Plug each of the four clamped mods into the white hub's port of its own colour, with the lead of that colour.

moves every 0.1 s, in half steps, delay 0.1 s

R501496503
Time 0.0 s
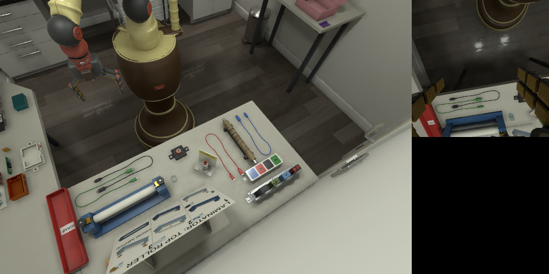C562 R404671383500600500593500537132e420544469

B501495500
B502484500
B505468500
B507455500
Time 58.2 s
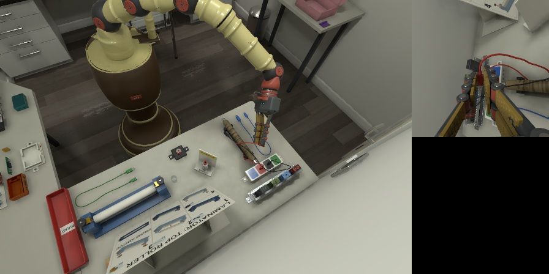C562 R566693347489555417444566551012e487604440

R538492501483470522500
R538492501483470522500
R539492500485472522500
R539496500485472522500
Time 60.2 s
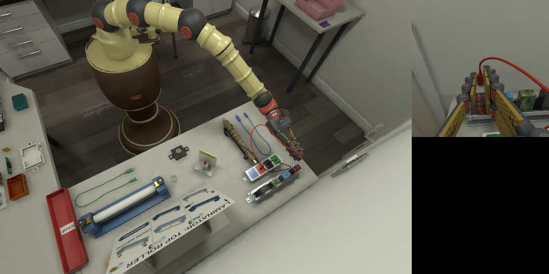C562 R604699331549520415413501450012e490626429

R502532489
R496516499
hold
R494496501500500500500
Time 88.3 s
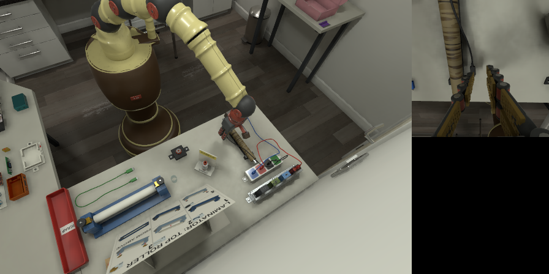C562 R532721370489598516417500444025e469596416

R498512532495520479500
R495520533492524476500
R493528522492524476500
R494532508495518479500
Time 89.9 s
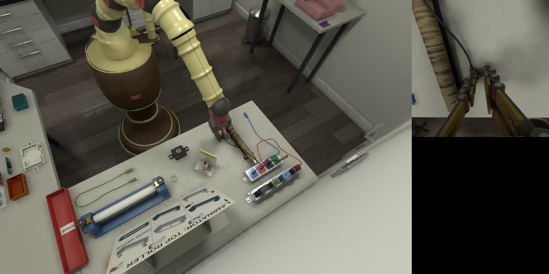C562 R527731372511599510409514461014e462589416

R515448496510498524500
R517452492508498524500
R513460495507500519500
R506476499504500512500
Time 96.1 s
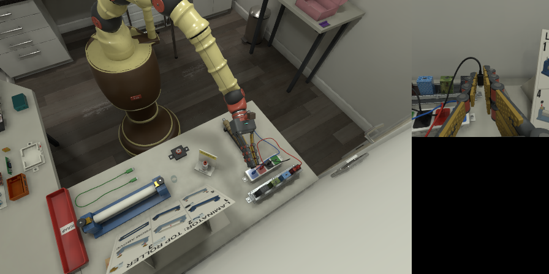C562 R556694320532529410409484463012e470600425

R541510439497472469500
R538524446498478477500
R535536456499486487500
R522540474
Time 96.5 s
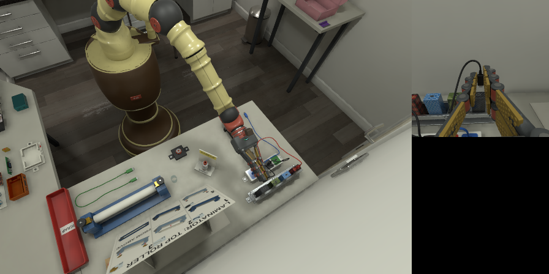C562 R565699308548521415413498450012e470613416

R508534488499498497500
R498518499
hold
hold
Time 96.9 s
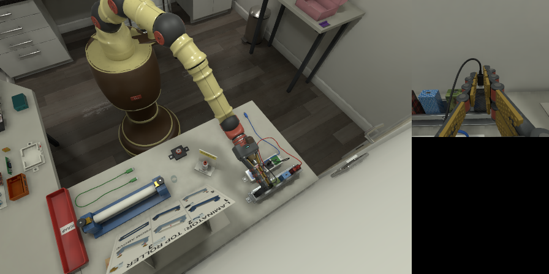C562 R566704307549521415414498449012e471618415

hold
hold
R497496501
hold
R494494501
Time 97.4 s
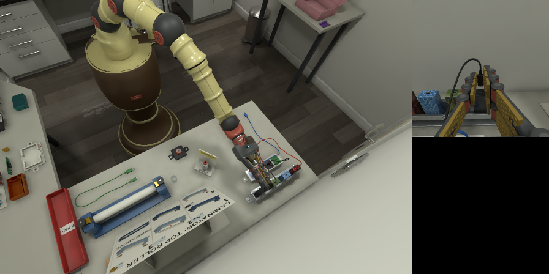C562 R566704306549521415414498449012e471618414

hold
hold
hold
R497502501499498497500
R497508501499498494500
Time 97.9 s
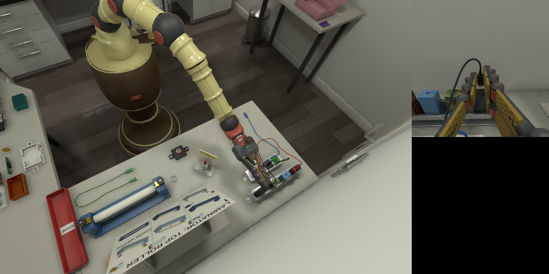C562 R566704306549521416414499449012e470618414

R496512502
R496510502
R498508503
R498508503
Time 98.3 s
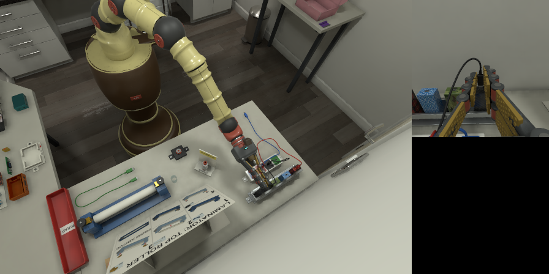C562 R566707306550519416414500449012e471621414

R498510503
R496516502
R496522502
R496528502
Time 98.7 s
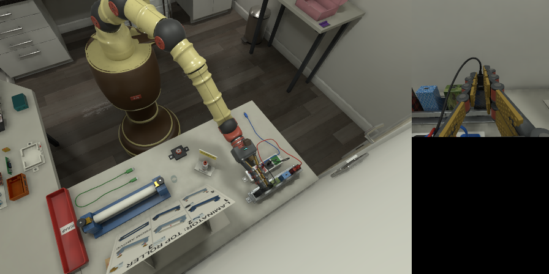C562 R566708307551518416414500449012e471623413

R496528502
R496524502
R497504501
R496492502
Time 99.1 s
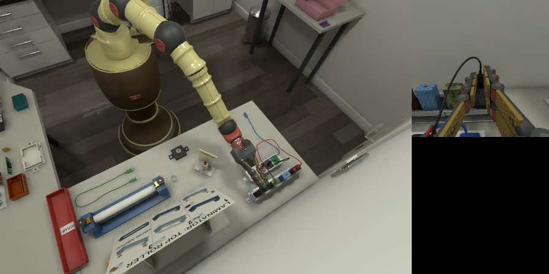C562 R566710307550517415414500449012e472625413

R496490502
hold
hold
hold
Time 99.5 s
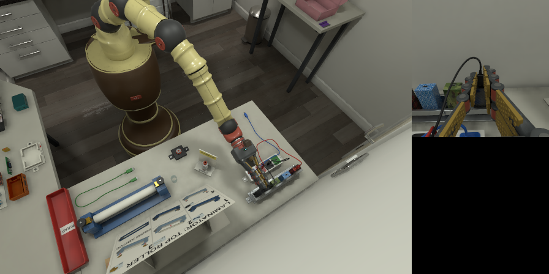C562 R566710306550519416414500449012e471623413

R496500502
R496508502
hold
hold
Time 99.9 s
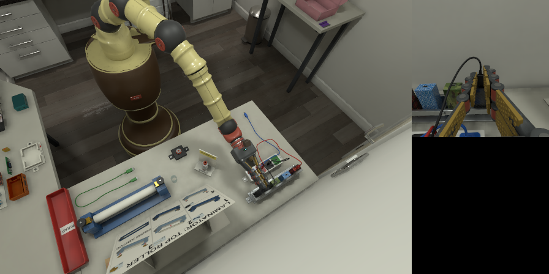C562 R566710306551518416414500449012e471624413

R496502502
R496498502502500501513
hold
hold
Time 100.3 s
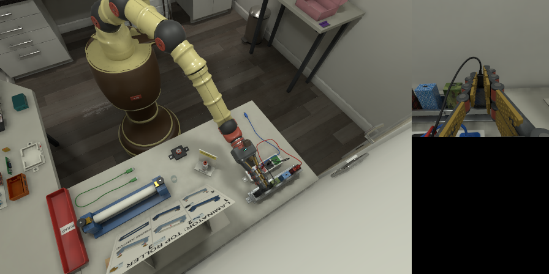C562 R566710306550519416414500449012e471623413

hold
hold
hold
hold
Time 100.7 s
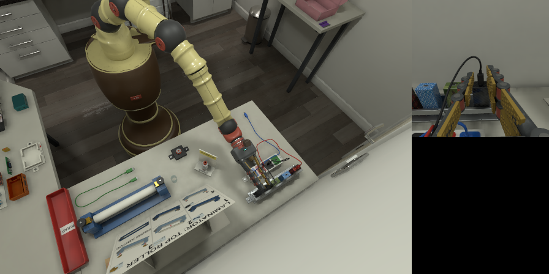C562 R566710307551519416414500449025e471623413

hold
R480492525
R464488553
R454476580504506505500
R448460588507516512500
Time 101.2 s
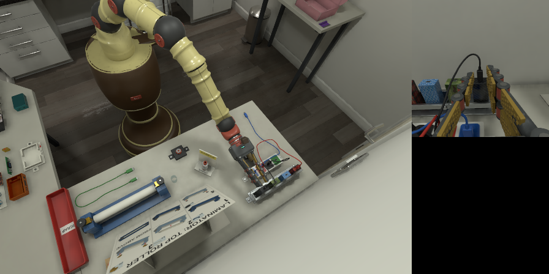C562 R561710313550520416414500449025e470615418

R444450587510522514500
R435452582512524515500
R427456576513526516500
R421462575514528519500
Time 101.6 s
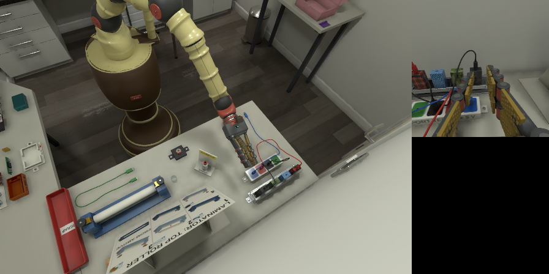C562 R549701331536530412408494461025e467596430

R418464575517528518500
R417466577518528517500
R415466576519528515500
R412470571520528516500
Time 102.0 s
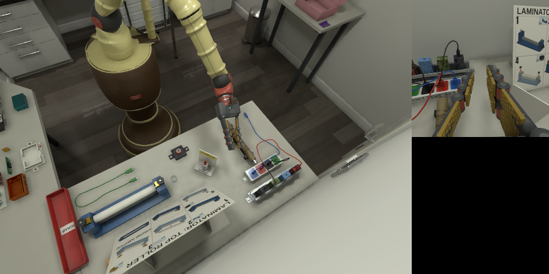C562 R533694347515543411404487477025e462581441

R406474557522528515500
R403482541524530511500
R404492517525534510500
R407498498524534507500
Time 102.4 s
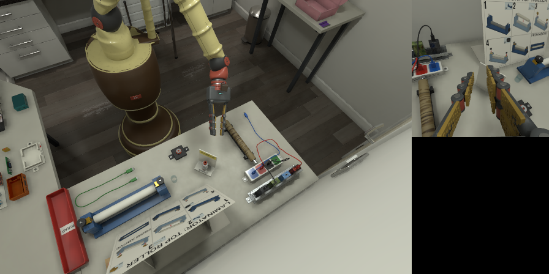C562 R514690357495557418402481493025e456570445

R414506481524534504500
R421508471523536501500
R425510464523536498500
R429510462522534496500
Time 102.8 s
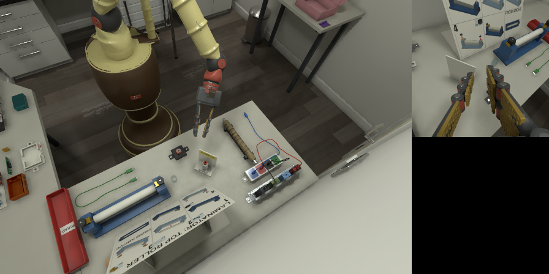C562 R497693353475569432403478513025e452569439

R429510462522532493500
R428512464521532490500
R428510464521532490500
R428512464522530488500
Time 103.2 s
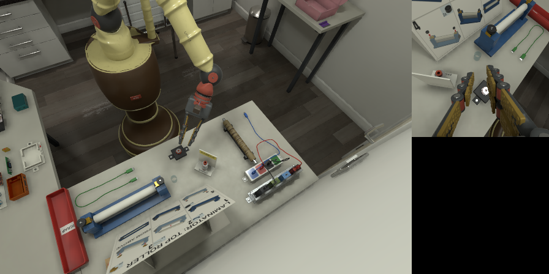C562 R483696345466580450407480532025e447569429

R431512463522530486500
R431510463520530485500
R430510465518528483500
R430512465519528482500
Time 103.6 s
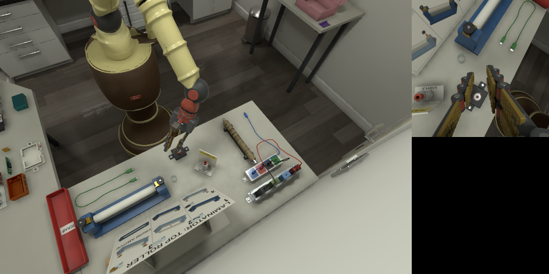C562 R469699337466589471414483548025e439570419

R430512465518528481500
R430514465517528478500
R430512465516526477500
R427512465516526477500
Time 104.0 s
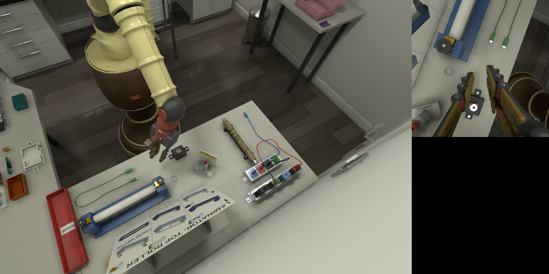C562 R456702330476596489423488563025e429572410

R427514468514526476500
R427516468512526475500
R427520468511526473500
R429524469512524472500
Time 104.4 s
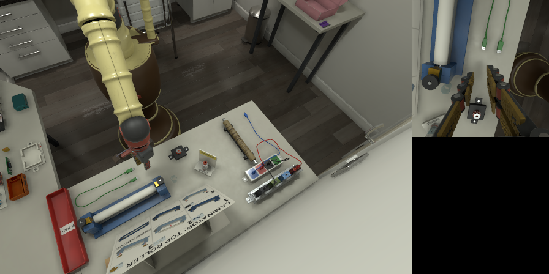C562 R441706323492600502434493575025e417575401

R434530470510524471500
R439536473508522474500
R453538480506516480500
R469534489503510488500
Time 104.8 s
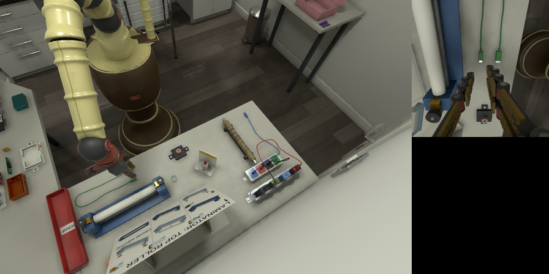C562 R428713316512599509447499585025e405581393

R486520496
hold
hold
hold
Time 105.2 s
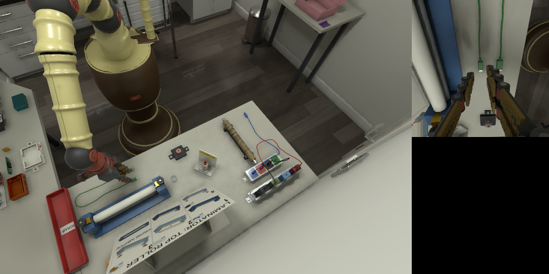C562 R425717315516598510450500586025e403583391

hold
hold
hold
R502498504
hold
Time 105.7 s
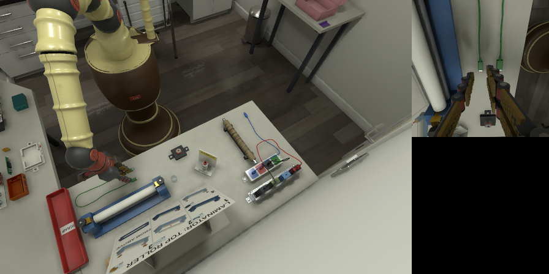C562 R425717315516598510450500586025e403583391

R502496504
hold
hold
R499526502
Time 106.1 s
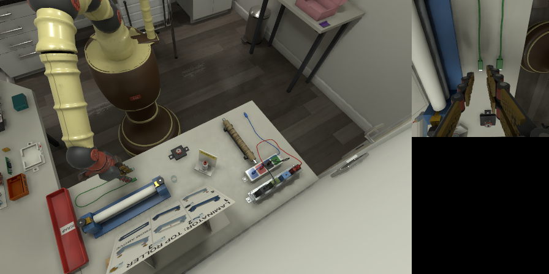C562 R426717315516598510450500586025e403583391

R497554501
R496566502
R497552498
R497536501498502499500
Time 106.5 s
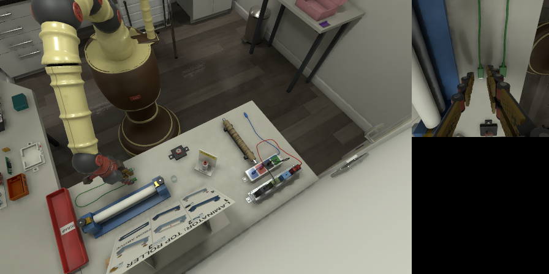C562 R425729315516598510449499586025e404590387

R499524504
R499510504
hold
hold
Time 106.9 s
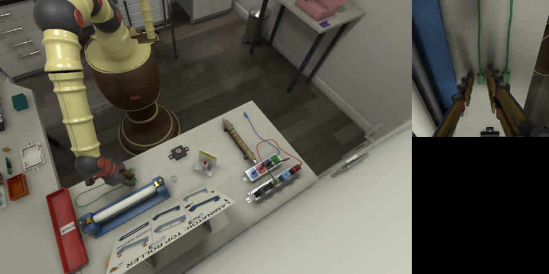C562 R425732315517598509450500587025e403592386

R501500503500500500482
hold
hold
hold
hold
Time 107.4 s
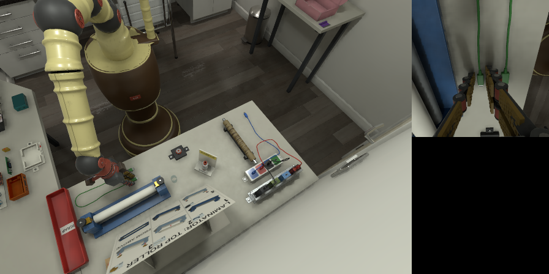C562 R425732315516598509450500587013e404592385

hold
hold
hold
hold
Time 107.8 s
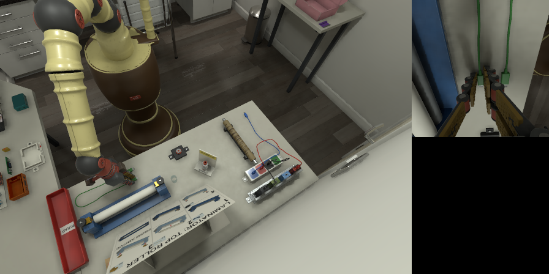C562 R425733315516598509450500587012e404592385

hold
R498462503
R497422505
R495390504496496499500
R494384508494492501500
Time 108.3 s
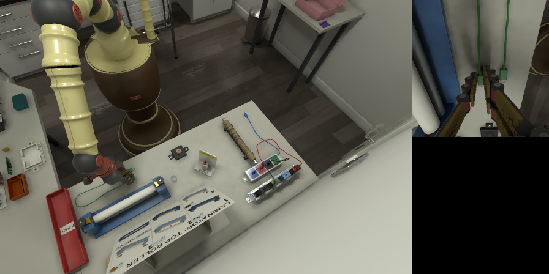C562 R424723315517598509450501587012e403584391

R493380507492486502500
R494380506490484501500
R496382507490484501500
R496382507489484502500
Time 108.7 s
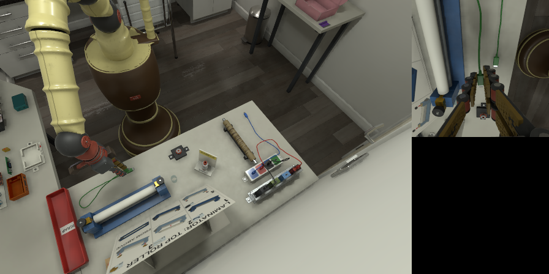C562 R423699316516599503442507581012e401570403

R496382507487484501500
R494380506486484503500
R493382507486484503500
R494382508486484503500
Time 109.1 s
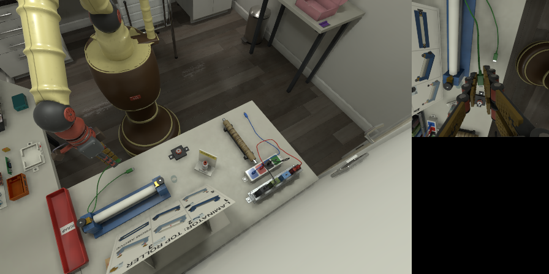C562 R422676317515599495433514573012e400558416

R496382507486484503500
R496382507483484503500
R494382508483484503500
R493382510483484503500
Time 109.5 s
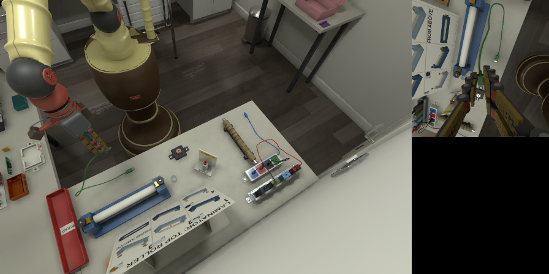C562 R421652318514598485425520563012e398550430

R494380508482484505500
R494384508482486505500
R498382511482486505500
R500384514484484506500
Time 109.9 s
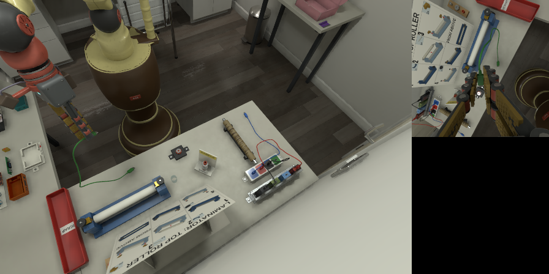C562 R420628319513596474418525552012e397544442

R507384519483484508500
R512384522481482507500
R520388531481482507500
R529394539484480506500
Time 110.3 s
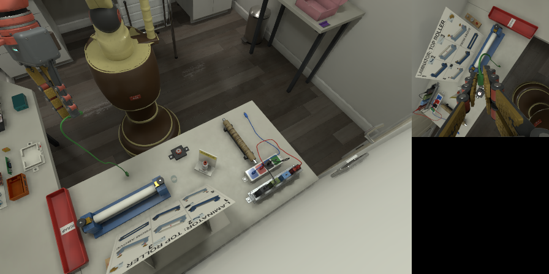C562 R422605323512592464411527538012e396540454

R546408550487476505500
R559424559490472508500
R574450566494470508500
R582472572499468509500
